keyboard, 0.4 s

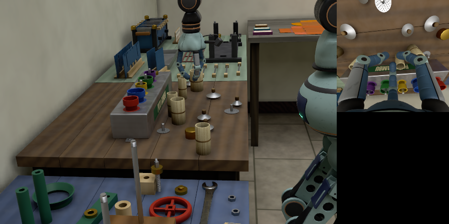R 58 414 1436, 0 100 0, -70 0 -71, 21, tips 0 -18 146, 16 9 147, -16 9 147. Base. Camera 1352, -2 35 94, 100 6 0

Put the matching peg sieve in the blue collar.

> d82 f35 s2 e3
